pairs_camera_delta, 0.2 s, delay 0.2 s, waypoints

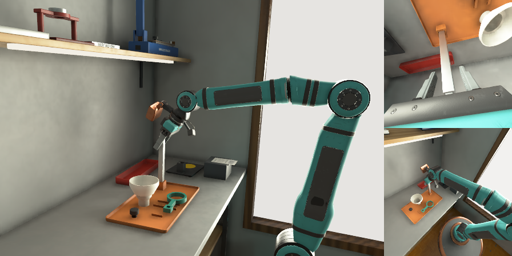R -132 69 1235, -55 78 31, -30 17 -94, 55. Camera 503, 4 -98 -19

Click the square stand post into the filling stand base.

position x=-1 y=+1 z=+0 rotation rx=+0.0 ry=-0.2 rz=+0.0 grip=-40
